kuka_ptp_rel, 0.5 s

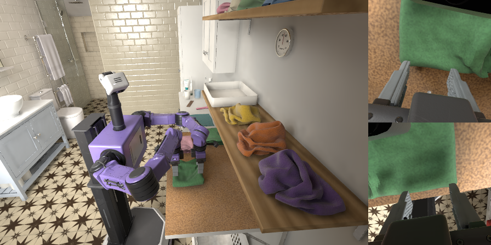R joints 115 37 81 126 -38 -102 109, 350 -71 944, 0 -2 -100, 15 -99 1, 60. L joints 89 9 103 83 43 128 37, 480 -43 944, -1 -1 -100, -15 99 -1, 60. Torso joints 663. Base. Camera 493 -839 1647, -10 88 -47, 100 9 -3

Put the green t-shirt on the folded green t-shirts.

R: PTP_REL {A1 -1.25, A2 8.26, A3 0.06, A4 2.62, A5 -1.17, A6 0.34, A7 -5.17}
L: PTP_REL {A1 2.00, A2 -7.66, A3 -2.26, A4 -9.60, A5 0.06, A6 0.54, A7 -2.03}
